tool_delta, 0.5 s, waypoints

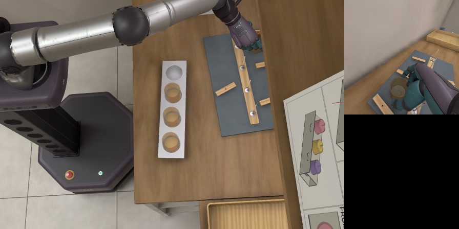R 208 1146 663, 45 87 19, 39 0 -92, 42, tips 15 8 124, 15 86 126, 6 44 74, -10 40 66, -21 39 59. Base. Camera 2010, -8 94 32, 100 8 0

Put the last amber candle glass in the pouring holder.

R500500500500500500476t500517499i501482499m500500498r500500497l500500498 B500500500
